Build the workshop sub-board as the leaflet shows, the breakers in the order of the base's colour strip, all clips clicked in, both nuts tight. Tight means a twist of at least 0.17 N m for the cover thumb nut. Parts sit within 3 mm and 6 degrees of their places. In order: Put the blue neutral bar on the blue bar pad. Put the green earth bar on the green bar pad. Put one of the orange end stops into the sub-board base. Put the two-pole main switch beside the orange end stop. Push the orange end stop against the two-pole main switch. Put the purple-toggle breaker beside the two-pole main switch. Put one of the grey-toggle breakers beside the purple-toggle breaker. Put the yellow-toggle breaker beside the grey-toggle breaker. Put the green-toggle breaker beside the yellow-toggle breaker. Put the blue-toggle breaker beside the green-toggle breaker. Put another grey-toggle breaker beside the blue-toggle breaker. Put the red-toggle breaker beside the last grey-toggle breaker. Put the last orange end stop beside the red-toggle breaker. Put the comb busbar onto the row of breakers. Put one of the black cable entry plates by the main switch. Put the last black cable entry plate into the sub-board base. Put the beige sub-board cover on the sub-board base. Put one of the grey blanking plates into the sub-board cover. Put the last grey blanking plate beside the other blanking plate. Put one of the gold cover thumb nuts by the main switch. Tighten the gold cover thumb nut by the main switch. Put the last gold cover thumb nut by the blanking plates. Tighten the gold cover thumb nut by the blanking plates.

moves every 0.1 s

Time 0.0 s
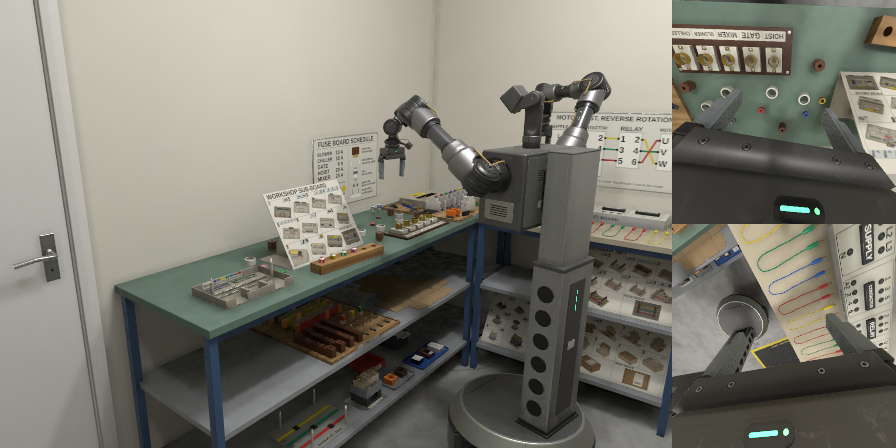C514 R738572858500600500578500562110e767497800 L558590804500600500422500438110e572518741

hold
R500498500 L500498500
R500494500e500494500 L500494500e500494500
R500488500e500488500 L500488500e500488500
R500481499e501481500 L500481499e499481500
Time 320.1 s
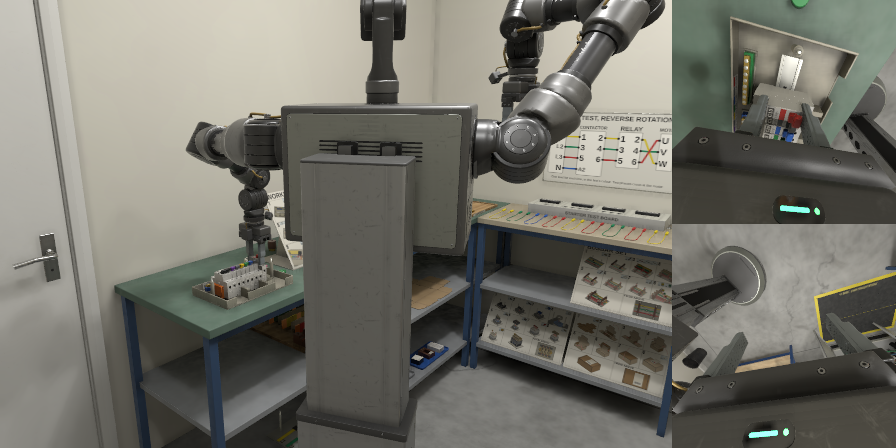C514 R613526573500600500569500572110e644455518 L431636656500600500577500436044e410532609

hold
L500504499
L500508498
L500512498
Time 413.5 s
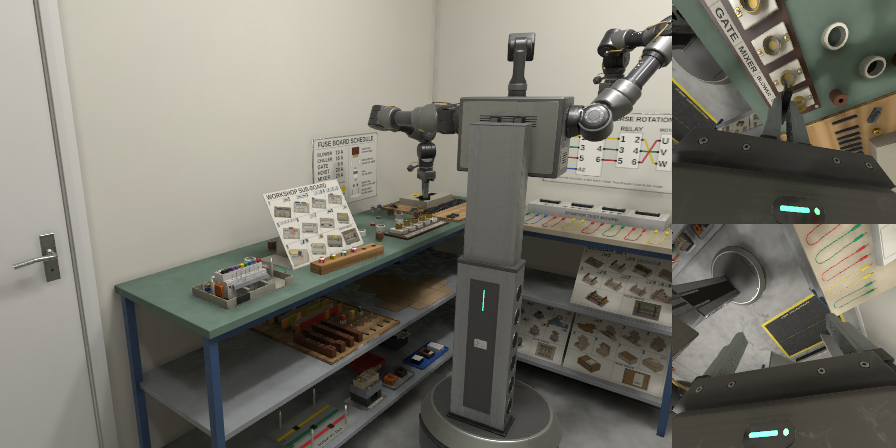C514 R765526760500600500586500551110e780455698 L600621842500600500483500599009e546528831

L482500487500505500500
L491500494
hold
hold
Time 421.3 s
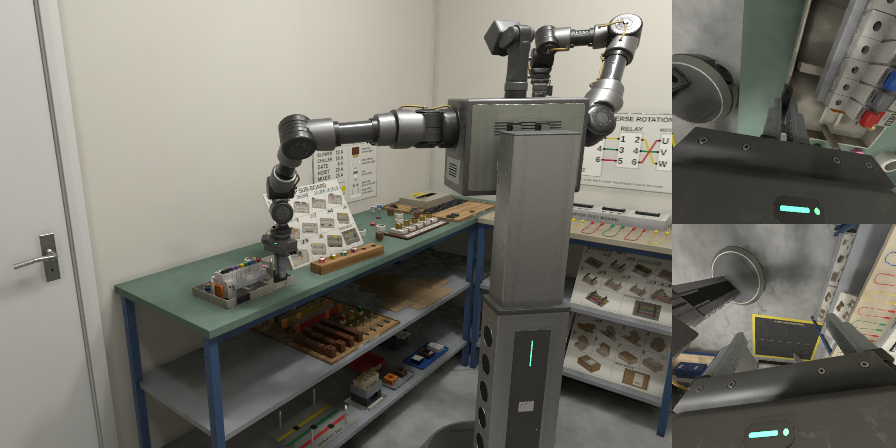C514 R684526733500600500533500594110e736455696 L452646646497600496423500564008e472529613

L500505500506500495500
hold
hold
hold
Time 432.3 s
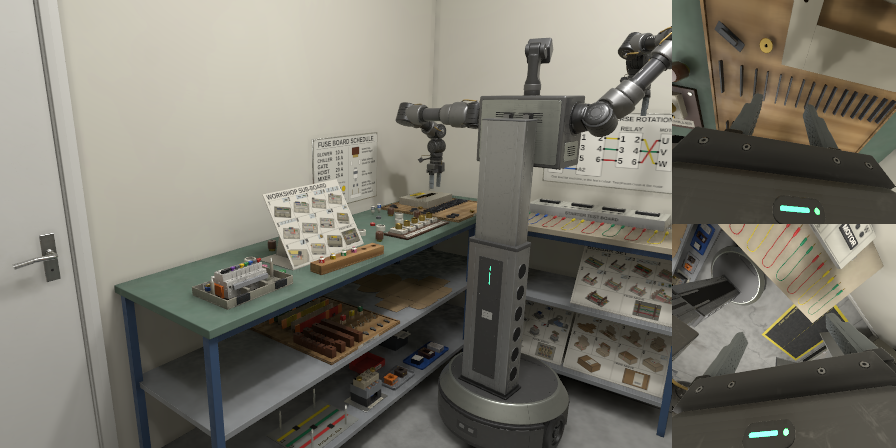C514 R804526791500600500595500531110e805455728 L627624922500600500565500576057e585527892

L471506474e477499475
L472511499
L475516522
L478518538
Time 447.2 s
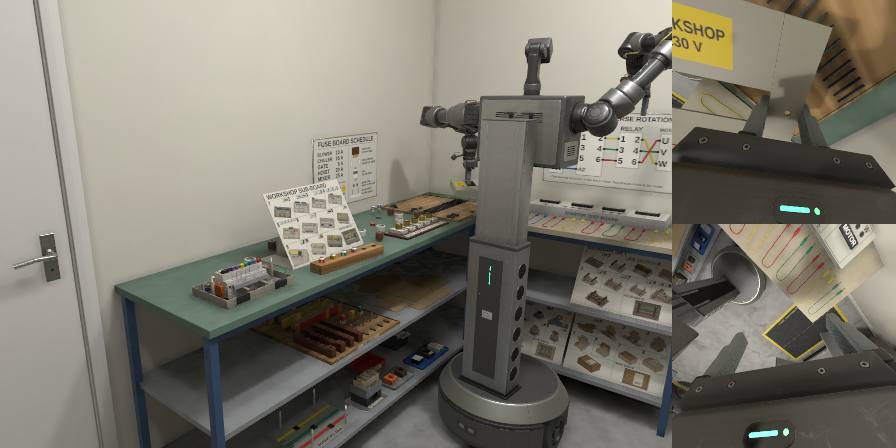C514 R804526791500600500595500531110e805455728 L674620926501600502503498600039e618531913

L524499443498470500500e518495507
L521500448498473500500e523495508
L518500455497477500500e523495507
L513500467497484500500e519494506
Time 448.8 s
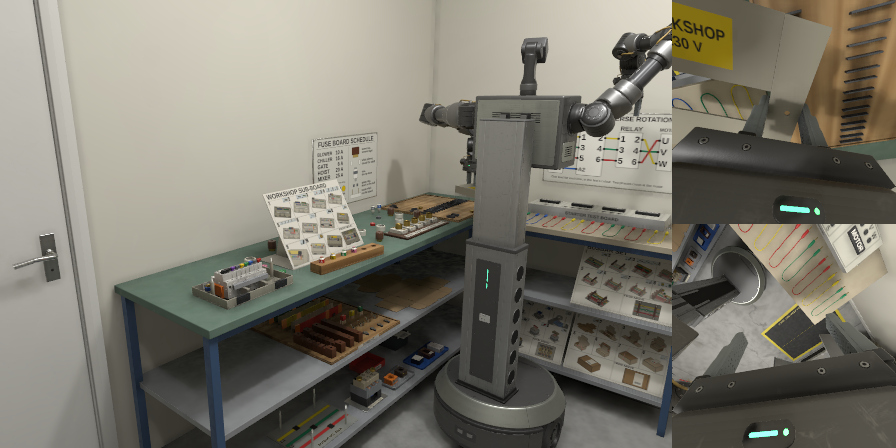C514 R795526791499600500593501537110e801455727 L667620896500600500457500590039e616528908

R496498498 B456499534
B450498538
R500500499 B444498545
B439497548
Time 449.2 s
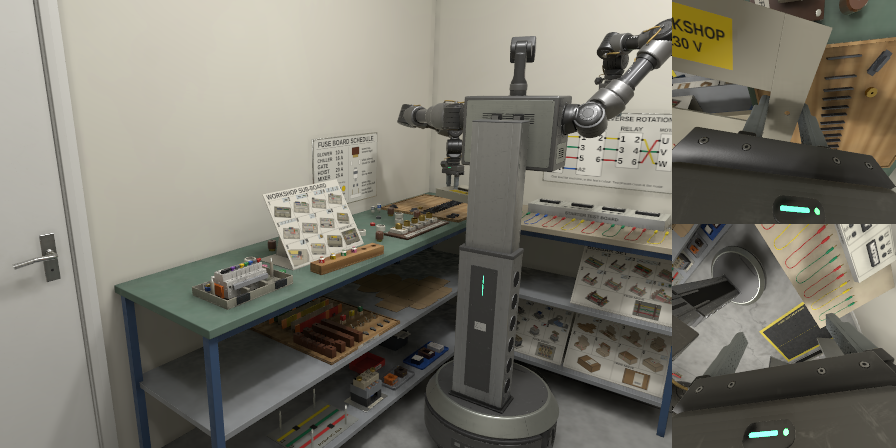C514 R777526788500600499588501547110e791455726 L638620877500600500447500585039e586528884

L499498498 B435497551
B431496554
L499498498 B428496556
B425496558
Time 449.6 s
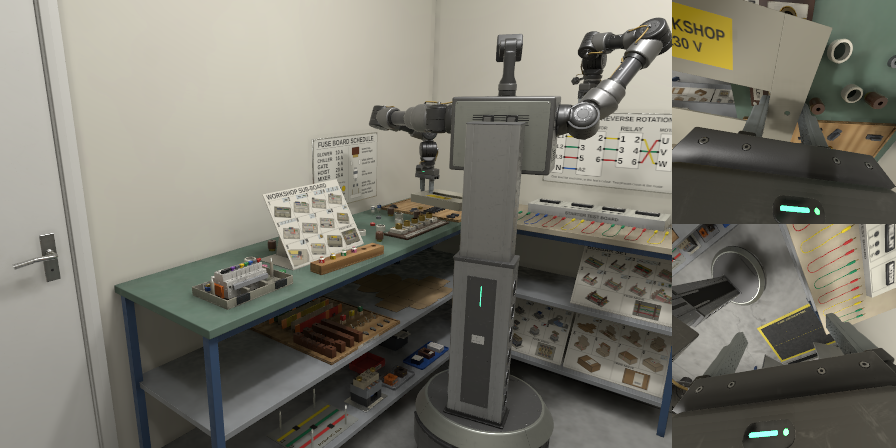C514 R752526781500600499580500561110e777455722 L600620847500600500434500575039e550528847

B424496558
B424496559
B426496559
B427496558
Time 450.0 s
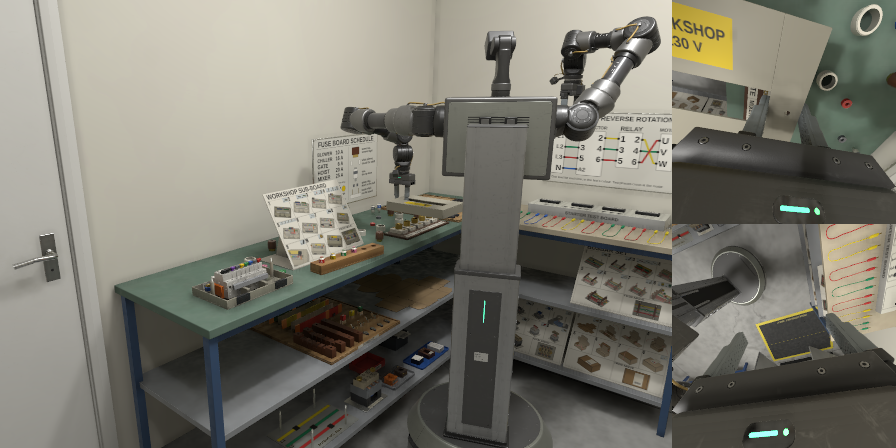C514 R727526769500600500568500573110e762455715 L567620807500600501422500562039e517528799

B429496556
B431496553
B435496550
B439497546
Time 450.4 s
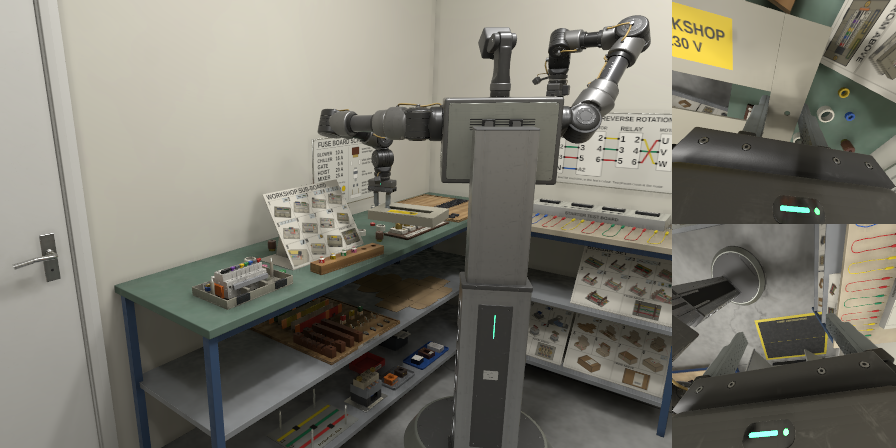C514 R710526757500600500557500582110e750455707 L545620773500600501414500551039e495528751

B444497543
B450498538
B457498533
B463498527
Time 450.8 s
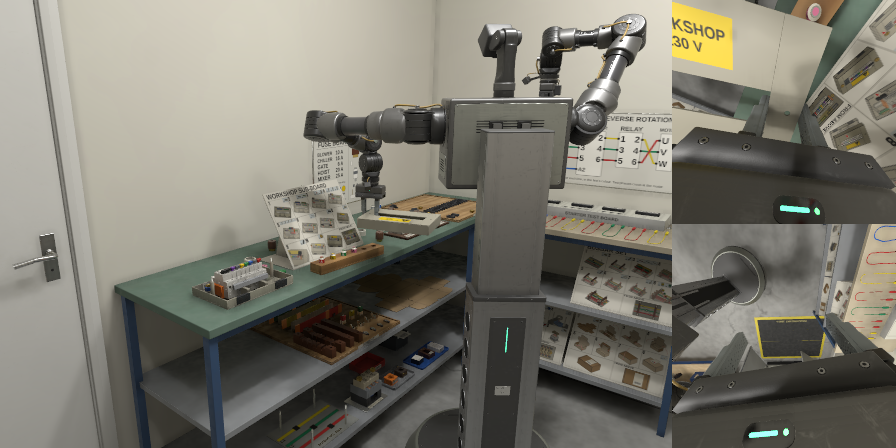C514 R695526742500600500546500589110e742455699 L530620738500600501408500540039e483528713

R502501502 L502500502 B471499523
B478499515
R502501502 B486499510
L502499502
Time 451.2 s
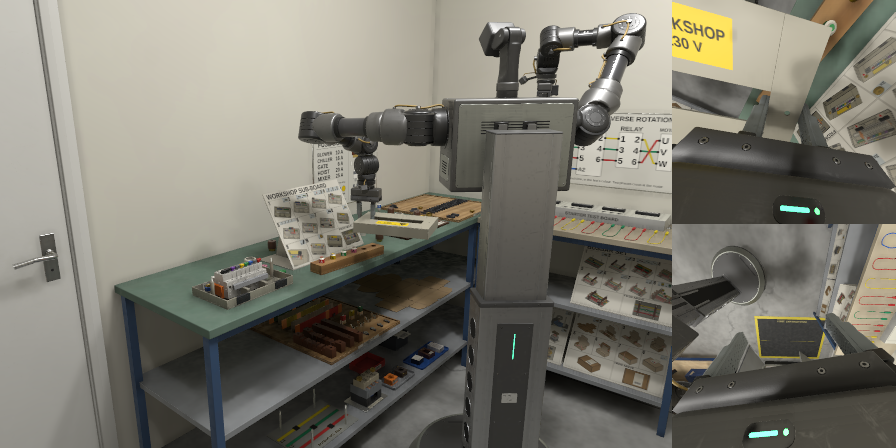C514 R691526736500600500543500590110e739455695 L526620726500600501407500536039e480528696

hold
hold
hold
hold
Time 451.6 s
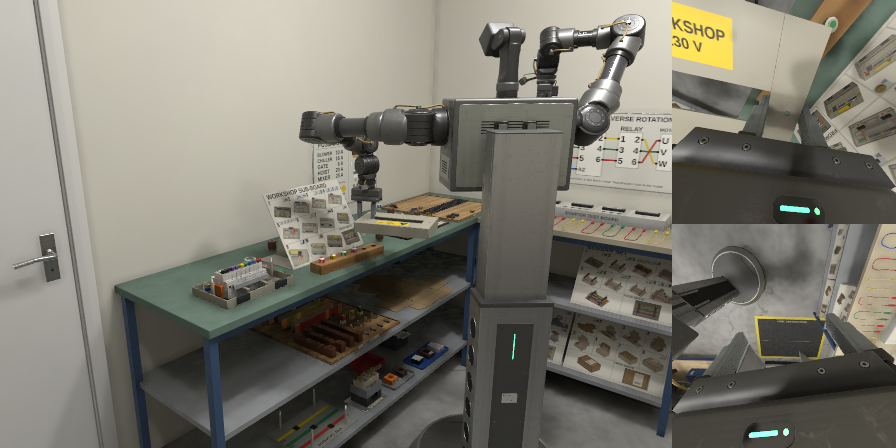C514 R691526738500600499543501590110e739455695 L527620727500600500407500536039e480528697

hold
hold
hold
hold
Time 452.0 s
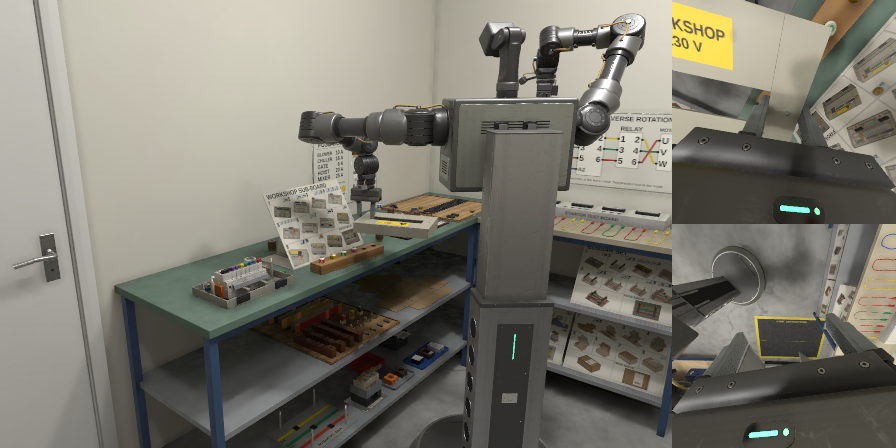C514 R691526737500600500543500590110e738455696 L526620726500600501407500536039e480528696

L494499496500504499500
L486499489500508499500
L472499478500515499500
L462499470500521499500
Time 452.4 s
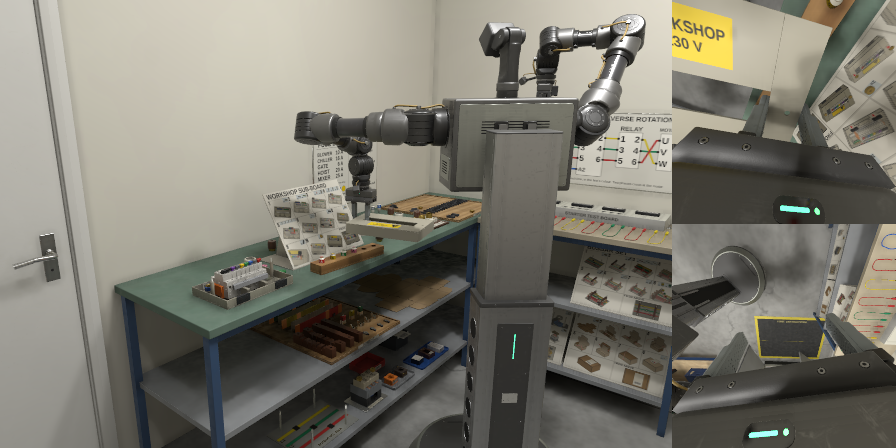C514 R691526738500600499543501590110e738455696 L521620723500600501411500546039e476528689

L454499465500524499500
L453499465500525499500
L453499465499526500500
L453499465499526500500
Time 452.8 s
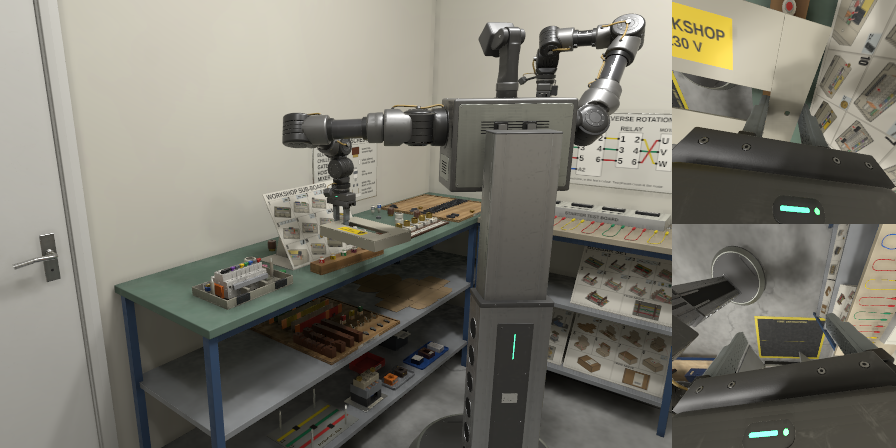C514 R691526738500600500543500590110e738455696 L501620708500600501436500577039e469528665

L453499464499526500500
L453499464500526499500
L453499464500526499500e503501447
L453500464499526500500e505502451
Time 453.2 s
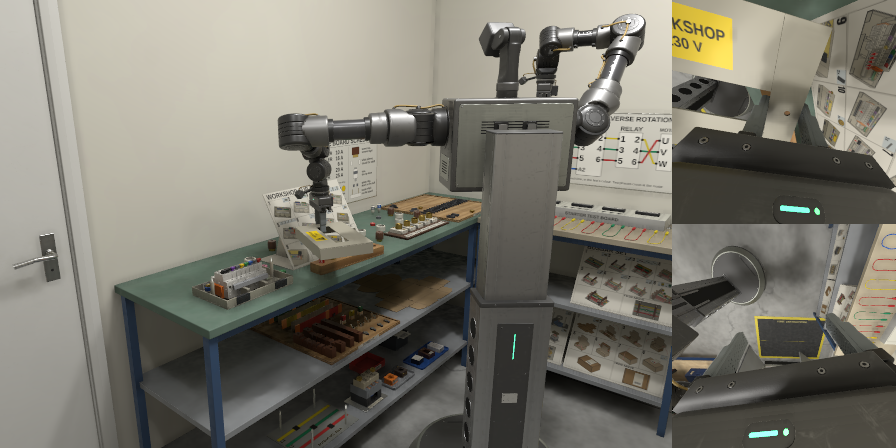C514 R691526738500600500543500590110e738455696 L484620695501600501464500593039e468528642

L453500464499526500500e505498460
L453500465499526500500e505492467
L452499465499526500500
L452498465499527501500
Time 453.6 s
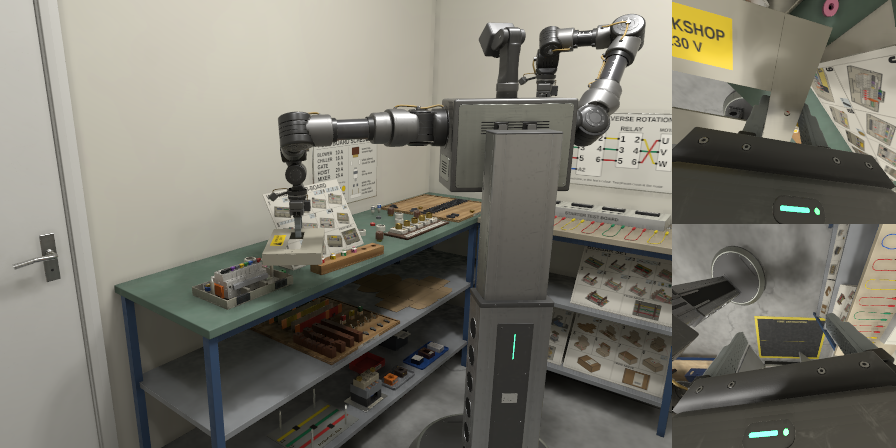C514 R691526738500600500543500590110e738456696 L463620680501600501505499600039e470526626

L453498465499527501500
L453499465499526500500
L453500465499526500500e502495492
L453499466499525501500
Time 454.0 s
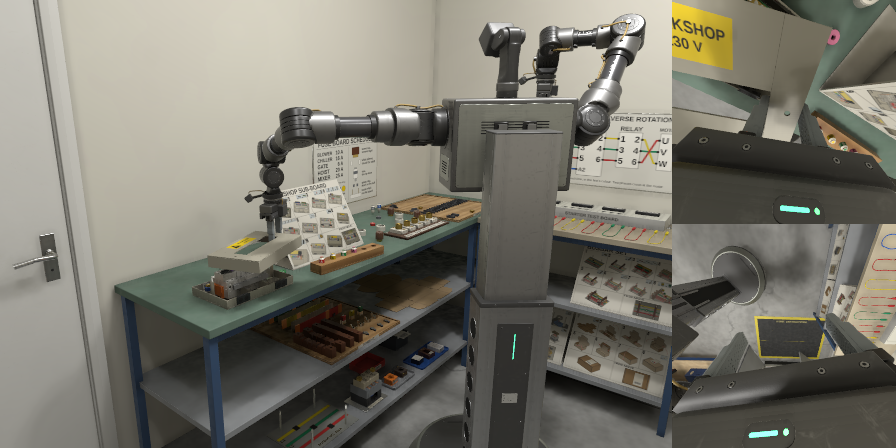C514 R691526738500600500543500590110e738455695 L444620666502600501541498591039e472523620

L458499470499523501500
L464499474498519501500
L475499482498514501500
L484499489499509501500
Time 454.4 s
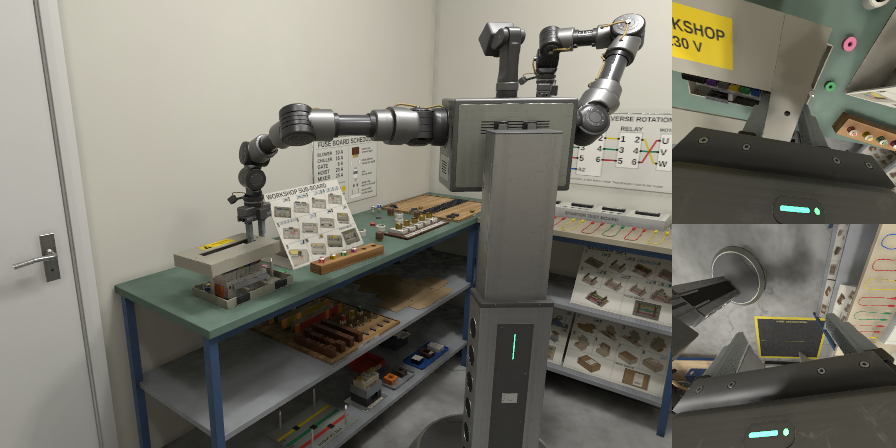C514 R691526738500600500543500590110e738455696 L431620656502600501562498579039e472521621

L493499496499504501500
L497499498
L500499500
L500499500499500502500
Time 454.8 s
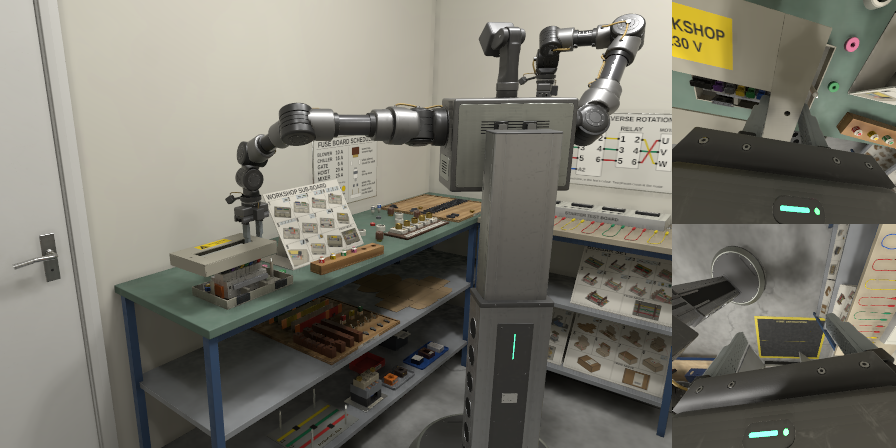C514 R691526738500600500543500590110e738455696 L430620656501600500564499577039e471520622

hold
L501499500
L501499500499500501500
hold
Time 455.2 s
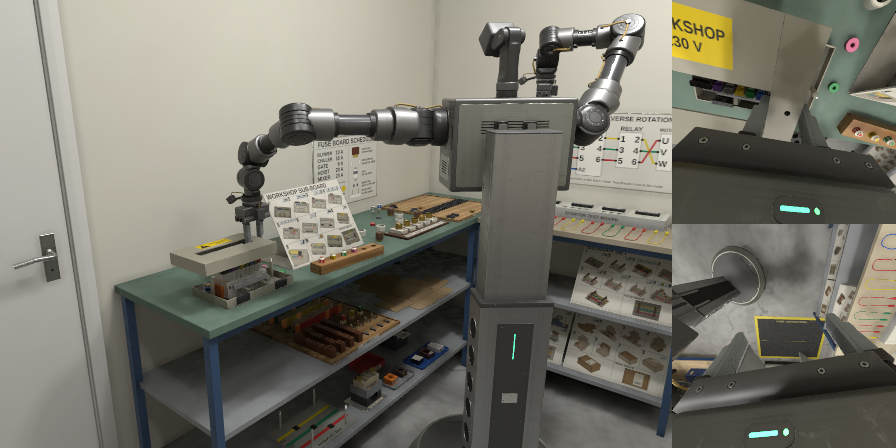C514 R691526738500600500543500590110e738455696 L430620656500600500564500577039e472520622

hold
L504500504
L509503509
L518507519
